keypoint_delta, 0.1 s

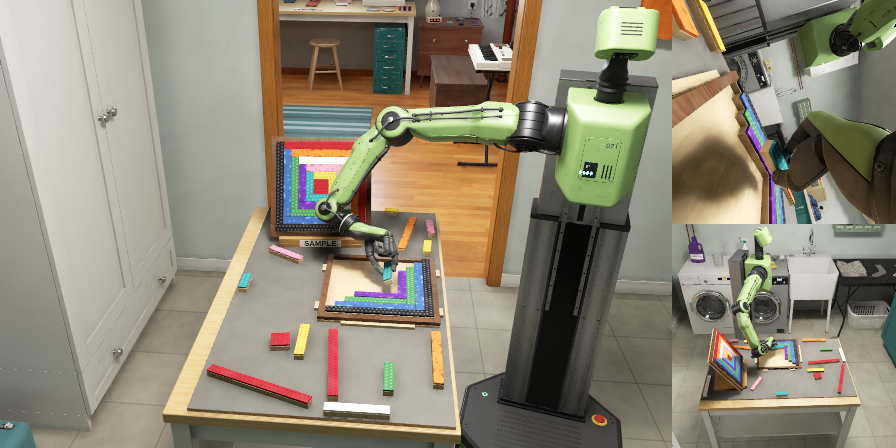R 135 876 1396, 25 68 -69, 91 -41 -7, 8, tips 15 31 124, 15 61 126, 7 45 63, -10 43 56. Base. Camera 946, 0 47 88, 100 0 0

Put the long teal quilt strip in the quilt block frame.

R501503501505497500491504500t502518494i503482494m500500500r500500500 B500500500
